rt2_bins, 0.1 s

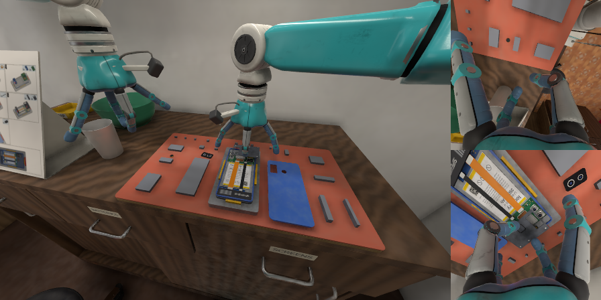R 483 37 61, 0 0 -100, 100 2 0, 31, tips 0 -23 122, 76 0 122, 0 22 122, -75 0 122. L 398 287 142, -1 0 -100, -49 -87 1, 22, tips 0 17 123, 96 0 109, 0 -18 123, -92 0 112. Base. Camera 161 20 291, 78 18 -60, 22 -98 0

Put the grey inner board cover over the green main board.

0 127 130 126 128 128 128 221 128 128 128 128 128 128 128 128 128 128 128 128 128 128 128 128 128 128 211 128 128 128 128 128 128 128 128 128 128 128 128 128 128 128
